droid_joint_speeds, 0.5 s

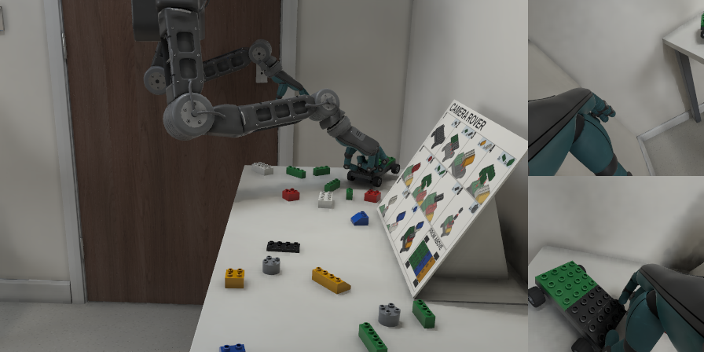R joints -1 21 -20 105 -4 -62 62, 515 -213 36, 15 24 -96, 88 -47 2, 26, tips 15 19 109, 16 76 109, 6 43 70, -10 41 62. L joints -27 11 -4 139 1 -74 11, 360 232 121, 1 0 -100, -100 0 -1, 96, tips 15 12 123, 21 -106 124, 4 -106 125, -13 -107 122. Torso joints 384. Base. Camera 158 -1616 449, 6 96 -29, 100 -6 1

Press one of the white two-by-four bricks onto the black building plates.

[0.00, 0.00, 0.00, 0.00, 0.00, 0.01, 0.00, 0.74, 0.002, 0.011, -0.002, -0.002, 0.009, 0.008, 0.000, 0.000, 0.000, 0.000, 0.000, 0.000, 0.00, 0.00, 0.00, 0.00, 0.00, 0.00, 0.00, 0.00, 0.000, 0.000, 0.000, 0.000, 0.000, 0.000, 0.000, 0.000, 0.000, 0.000, 0.000, 0.000, 0.000, 0.000, 0.000, 0.000]
